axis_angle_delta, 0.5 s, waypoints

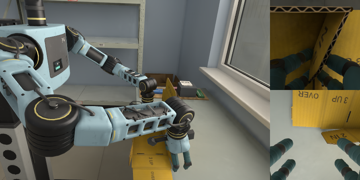R 569 -229 884, 16 28 -94, -15 95 26, 64, tips 18 -40 131, 19 40 131, -19 40 131, -19 -40 131. L 491 100 797, 3 0 -100, 0 100 0, 0, tips 18 5 130, 19 -8 130, -19 -5 130, -19 8 130. Base. Camera 411 -719 1331, 1 92 -38, 100 0 3

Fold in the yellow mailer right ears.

right position: 6.2 3.8 -4.1; rotation: -0.11 -0.74 -0.67 5.5; gripper: 6.4; thumb: 0.0 0.0 0.0; index: 0.0 0.0 0.0; middle: 0.0 0.0 0.0; ring: 0.0 0.0 0.0
left position: 0.1 0.0 -1.1; rotation: -0.58 -0.76 0.29 0.6; gripper: 0.0; thumb: 0.1 -1.4 -0.7; index: 0.0 2.1 -1.1; middle: 0.0 2.0 -1.2; ring: 0.0 -2.0 -1.1
base: -0.1 0.0 0.0
